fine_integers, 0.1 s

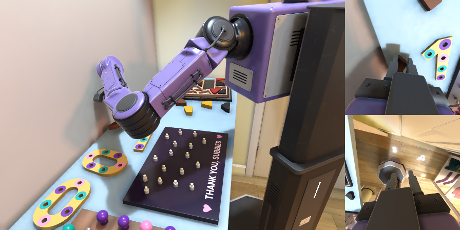R 353 -349 143, 0 0 -100, -21 -98 0, 33. L 330 512 45, 0 0 -100, -85 -53 0, 26. Base. Camera -458 569 473, 82 -29 -49, -37 -93 -6
35266,-34894,14297,31209,-3327,57,3280,33040,51245,4521,27453,-15254,23,2577,0,0,0

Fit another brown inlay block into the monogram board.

35277,-34944,14283,31213,-3327,57,3280,36071,47933,7206,27778,-14651,23,18,0,-1,-2
